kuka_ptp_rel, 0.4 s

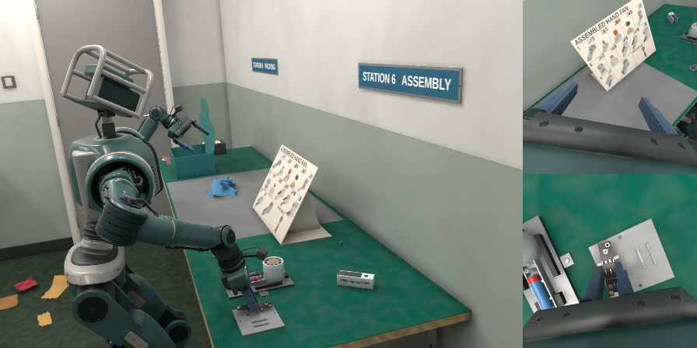R joints 17 95 -48 127 -125 52 59, 347 -401 24, 33 -6 -94, -19 -98 -1, 21. L joints -17 58 65 123 101 -90 135, 350 421 315, 71 -40 -58, -68 -61 -41, 110. Torso joints 373. Base. Camera 122 -1462 694, 24 93 -28, 96 -27 -7

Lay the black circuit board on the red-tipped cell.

R: PTP_REL {A1 3.78, A2 -0.46, A3 5.58, A4 6.13, A5 4.74, A6 9.60, A7 0.06}
R: GRIP(14.9)
